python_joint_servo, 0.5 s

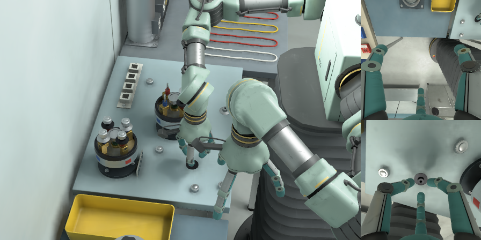R joints 87 2 -107 93 -120 87 -13, 426 68 39, 0 0 -100, -17 -99 0, 32, tips 0 -24 146, 20 12 147, -21 12 147. L joints 126 78 -95 119 -128 148 -79, 329 412 329, 0 0 -100, 45 -89 0, 142, tips 0 82 147, 71 -41 147, -71 -41 147. Torso joints 386. Base. Camera 429 1178 1266, 2 -71 -70, -100 -5 2
right.servo_j([1.513, 0.036, -1.868, 1.632, -2.091, 1.515, -0.223])
right.gripper.move(0.032)
right.move_thumb(0.000, -0.024, 0.146)
right.move_index(0.020, 0.012, 0.147)
right.move_middle(-0.021, 0.012, 0.147)
left.servo_j([2.198, 1.361, -1.650, 2.075, -2.237, 2.587, -1.375])
left.gripper.move(0.142)
left.move_thumb(0.000, 0.082, 0.147)
left.move_index(0.071, -0.041, 0.147)
left.move_middle(-0.071, -0.041, 0.147)
torso.move(0.386)
base.move(0.000, 0.000, 0.000)

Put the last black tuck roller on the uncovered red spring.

right.servo_j([1.478, 0.028, -1.886, 1.596, -2.109, 1.489, -0.230])
right.gripper.move(0.021)
right.move_thumb(0.000, -0.020, 0.146)
right.move_index(0.016, 0.010, 0.147)
right.move_middle(-0.016, 0.009, 0.147)
